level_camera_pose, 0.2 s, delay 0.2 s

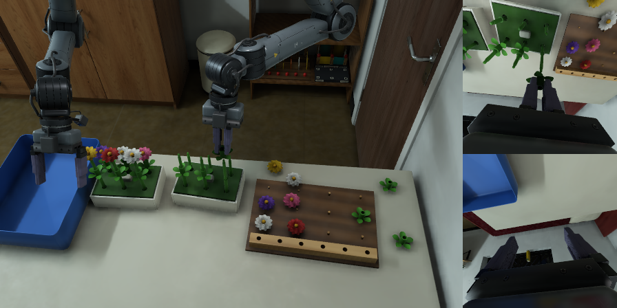R -446 746 574, -7 82 -57, 99 0 -12, 94. L -61 775 687, -7 94 -33, 97 0 -22, 15. Base. Camera 1787, -4 76 65, 100 5 0
R389686394493582443599500488094 L485694422493594467597500478015 B500500500

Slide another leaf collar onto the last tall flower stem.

R389686393 L485697422493594467597500478010
